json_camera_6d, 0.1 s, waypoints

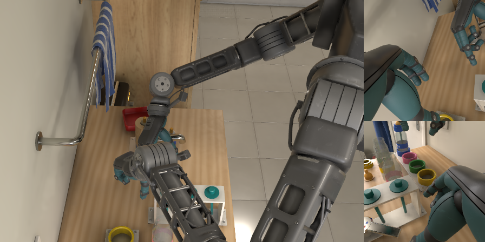R -49 120 1387, 37 88 29, -69 47 -55, 58, tips 15 0 126, 20 97 127, 5 51 102, -10 40 66. L -117 160 1211, -5 73 68, 62 56 -55, 56, tips 15 -12 125, 23 -82 126, 6 -82 125, -10 -40 66. Base. Camera 1155, 5 -73 -68
{"right": {"position": [-0.049, 0.120, 1.387], "rotation": [0.623, -0.006, -0.782, -0.689, 0.469, -0.553], "gripper": 0.058, "thumb": [0.015, 0.000, 0.126], "index": [0.020, 0.097, 0.127], "middle": [0.005, 0.051, 0.102], "ring": [-0.010, 0.040, 0.066]}, "left": {"position": [-0.117, 0.160, 1.211], "rotation": [0.786, -0.394, 0.477, 0.617, 0.561, -0.553], "gripper": 0.056, "thumb": [0.015, -0.012, 0.125], "index": [0.023, -0.082, 0.126], "middle": [0.006, -0.082, 0.125], "ring": [-0.010, -0.040, 0.066]}, "base": [0.000, 0.000, 0.000]}

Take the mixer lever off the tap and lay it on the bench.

{"right": {"position": [-0.049, 0.120, 1.387], "rotation": [0.618, 0.000, -0.786, -0.695, 0.467, -0.547], "gripper": 0.069, "thumb": [0.014, -0.012, 0.123], "index": [0.016, 0.106, 0.123], "middle": [0.006, 0.044, 0.078], "ring": [-0.010, 0.040, 0.066]}, "left": {"position": [-0.117, 0.160, 1.211], "rotation": [0.786, -0.394, 0.477, 0.616, 0.561, -0.553], "gripper": 0.055, "thumb": [0.015, -0.012, 0.124], "index": [0.024, -0.081, 0.125], "middle": [0.006, -0.082, 0.125], "ring": [-0.010, -0.041, 0.066]}, "base": [0.000, 0.000, 0.000]}
